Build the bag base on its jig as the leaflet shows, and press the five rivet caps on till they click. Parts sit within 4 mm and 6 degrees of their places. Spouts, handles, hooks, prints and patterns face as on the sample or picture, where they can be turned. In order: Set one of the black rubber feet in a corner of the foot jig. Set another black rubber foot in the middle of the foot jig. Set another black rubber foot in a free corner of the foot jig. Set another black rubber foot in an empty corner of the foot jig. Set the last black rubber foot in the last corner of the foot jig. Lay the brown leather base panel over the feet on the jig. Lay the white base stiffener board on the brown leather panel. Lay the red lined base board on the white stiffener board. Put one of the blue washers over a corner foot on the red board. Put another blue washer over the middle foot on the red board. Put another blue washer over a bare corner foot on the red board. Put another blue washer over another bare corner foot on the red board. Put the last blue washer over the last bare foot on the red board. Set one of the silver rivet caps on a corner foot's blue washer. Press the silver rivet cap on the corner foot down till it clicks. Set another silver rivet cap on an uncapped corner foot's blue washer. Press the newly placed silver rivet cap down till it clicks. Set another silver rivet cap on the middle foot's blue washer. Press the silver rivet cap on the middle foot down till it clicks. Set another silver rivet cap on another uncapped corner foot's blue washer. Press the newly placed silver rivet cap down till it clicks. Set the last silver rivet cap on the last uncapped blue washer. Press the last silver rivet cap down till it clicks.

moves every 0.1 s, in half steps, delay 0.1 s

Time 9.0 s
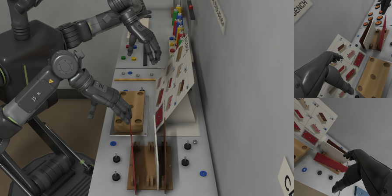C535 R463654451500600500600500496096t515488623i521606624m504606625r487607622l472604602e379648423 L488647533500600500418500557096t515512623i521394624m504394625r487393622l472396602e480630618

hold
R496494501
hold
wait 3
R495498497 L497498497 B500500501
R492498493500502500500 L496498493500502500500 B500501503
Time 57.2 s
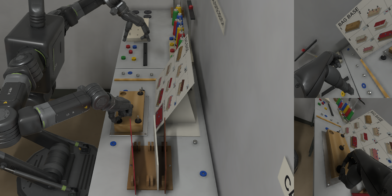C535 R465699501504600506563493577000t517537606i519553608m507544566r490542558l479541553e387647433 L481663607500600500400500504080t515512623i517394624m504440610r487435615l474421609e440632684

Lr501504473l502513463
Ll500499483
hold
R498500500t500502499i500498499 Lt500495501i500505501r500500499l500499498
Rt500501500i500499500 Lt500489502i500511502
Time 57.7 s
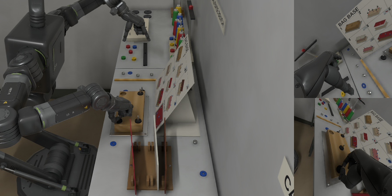C535 R465699501504600506563493577000t517537606i519553608m507544565r490542558l479541553e387647433 L481663607500600500400500504072t515512623i515394624m506457575r490460567l478461561e440632684

Rt500499500i500501500 Lt500488501i500512501
Rt500498500i500502500 Lt500489499i500513495
R498490500t500497501i500502500 L498496500t500490494i500511490
R498476500t500496502i499503500 L499490496t500489487i501512483
R501456494500506500500t500492501i499510499m500500503r500500502l500499502 L501494485t501489484i501510487
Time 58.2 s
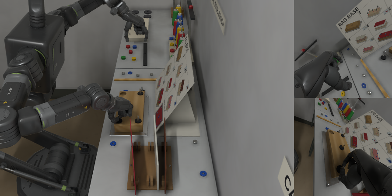C535 R465698501504600506563493577000t517535606i519555608m507544565r490542558l479541553e387647433 L481663607500600500400500504045t515495623i516415620m506457575r490460566l478461560e440632684

R503434477500514500500t500495500i499509499m500500506r500499504l500499504 L502510471t501491488i501510493
R509424449498528502500t500499499i499506500m500500506r500500504 L503530458t501489494i501510499
R513426419498542502500m499500505r500500503l500500503 L504544446502500498500t501490498i501511500
R515438402499552504500r500500502 L505554439501500496500t501489499i501505500
R516448396497558505500m500500502r500500502l500500502 L506558437499500494500t500496499i500501499l501500499
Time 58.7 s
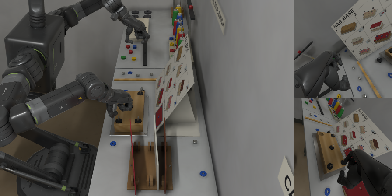C535 R467682489504600504579494561009t517530606i517565608m506544572r490541563l478540557e380647433 L482669597501600500400501504017t517477607i517433608m506457575r490460566l478461560e449633675

R517454394497560505500r500500502 L506562435499500494500t499500499i500504498m500500498r500500499l501500498
R517456394497560505500m500500501 L506562435t499504500i500502500m500500499r500499500l501500500
R519454391497558505500r500499501l500499501 L506562435499500496500t500498500r500499500
R519452391497554503500r500499501 L506562437499500494500i500500501r500500501e533526435
R518454396497542503500 L507560439499500494500t501496500e529524436
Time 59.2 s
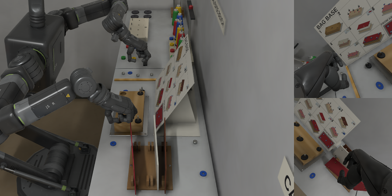C535 R471672464501600502598498519009t517530606i517565608m506543574r490541565l478540559e377647433 L484683581504600500400504504014t517475606i518436608m506457573r490459566l479461560e458639662

R513462411497526503500l501500500 L506554443t501496499i501505498r500500499l500500499
R510472432496514501500 L505548450500500498500t501491496i502510495m500500497r500500497l500500497
R507480457498506500500 L503540458500500498500t500499500i500501500m500500501r500500499l500501500
R502488481 L502528471i499495502r500500501l500500501
R499492496 L500516484t500504502
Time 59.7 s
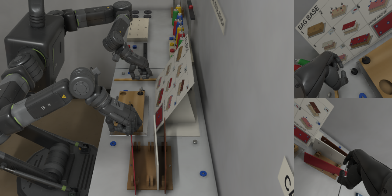C535 R475664443500600500600500496009t517530606i517565608m506543574r490540566l479539559e379646433 L486697567507600500400507504002t518466604i519442605m506457572r490460564l479461558e464646648

L499506494
hold
R498498502 L498498500
hold
hold
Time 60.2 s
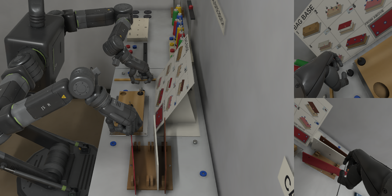C535 R475663442500600500600500496009t517530606i517565608m506543574r490540566l479539559e380646433 L486699565507600500400507504009t518470606i518436608m506457574r490460566l479461560e464648645

L500514502
L500528502
L500536502
L500530502
L498520502
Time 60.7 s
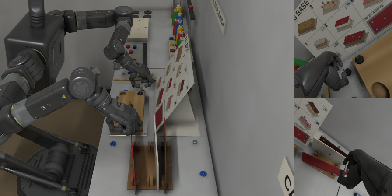C535 R475663442500600500600500496009t517530606i517565608m506543574r490540566l479539559e380646433 L487705564507600500400507504009t518470606i518436608m506457574r490460566l479461560e464651645

hold
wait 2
Lt500495500i500505500
hold
Li501505500
Li501505500
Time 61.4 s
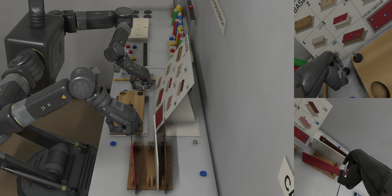C535 R475663442500600500600500496009t517530606i517565608m506543574r490540566l479539559e380646433 L487707565507600500400507504004t518466606i518439608m506457574r490460566l479461560e464652645

Li501505500
Lt500499500i500505500
Lt500498500i500505500
Lt500497500i500504500
Lt500500499i500501499
